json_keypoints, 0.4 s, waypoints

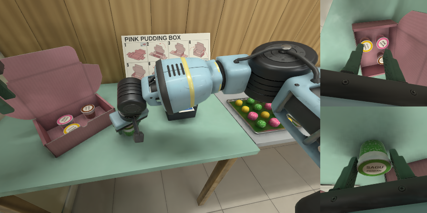R 579 -2 24, 38 14 -91, -36 93 -1, 58. L 559 254 216, 23 5 -97, 94 23 23, 38. Base. Head -16 40. Camera 224 -24 406, 73 -21 -64, -28 -96 0
{"right": {"points": [533.0, -18.2, 133.6, 592.8, -38.2, 24.2, 564.6, 35.0, 23.6]}, "left": {"points": [531.2, 247.2, 332.5, 585.8, 260.1, 222.6, 531.3, 246.9, 209.1]}, "base": [0.0, 0.0, 0.000], "head": [-0.281, 0.700]}

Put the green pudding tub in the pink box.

{"right": {"points": [533.0, -18.1, 133.7, 591.7, -35.3, 24.3, 565.7, 32.3, 23.7]}, "left": {"points": [531.2, 247.4, 332.4, 585.8, 260.3, 222.5, 531.4, 247.0, 209.0]}, "base": [0.1, -0.2, 0.000], "head": [-0.279, 0.700]}
